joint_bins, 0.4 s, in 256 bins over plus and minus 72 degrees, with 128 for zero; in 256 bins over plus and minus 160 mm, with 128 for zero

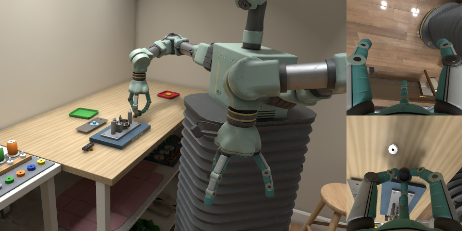R joints 104 82 -113 130 -125 98 73, 327 -394 55, 0 0 -100, -56 83 0, 29, tips 0 -22 146, 20 11 146, -20 12 146. L joints 15 112 -13 131 -100 93 -84, 280 427 176, 0 0 -100, 0 -100 0, 142, tips 0 82 147, 71 -41 147, -71 -41 147. Torso joints 304. Base. Camera 599 954 555, -29 -89 -35, -96 29 6

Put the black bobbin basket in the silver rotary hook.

138 108 135 125 140 136 126 25 128 128 128 128 128 128 128 128 128 128 128 128 128 128 128 128 255 128 128 128 128 128 128 128 128 128 128 128 128 128
